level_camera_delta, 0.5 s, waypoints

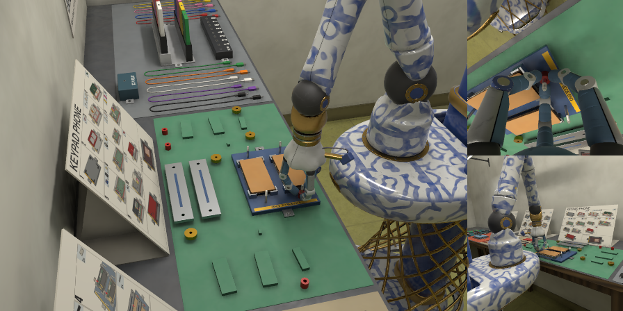R 151 737 807, 1 100 1, -73 1 -68, 11, tips 0 -14 146, 12 7 146, -11 6 146. Base. Camera 768, -1 62 79, 100 1 0

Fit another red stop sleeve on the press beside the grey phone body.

R499501500500501501514t500493500i505503500m494504500 B500500500
